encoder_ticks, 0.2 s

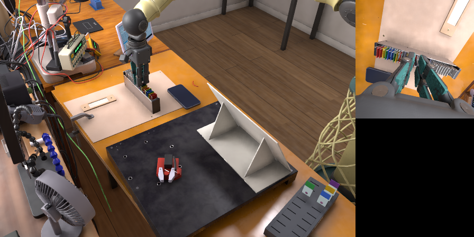R joints 147 74 11 94 -77 -67 10, 630 -702 99, 0 0 -100, -5 -100 0, 12. Torso joints 605. Base. Camera 1157 195 824, -46 -59 -67, -78 62 -1
3721,2886,2177,3114,1174,1284,2166,12,605,0,0,2048

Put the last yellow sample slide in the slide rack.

3744,2891,2175,3117,1172,1265,2166,12,607,0,0,2048
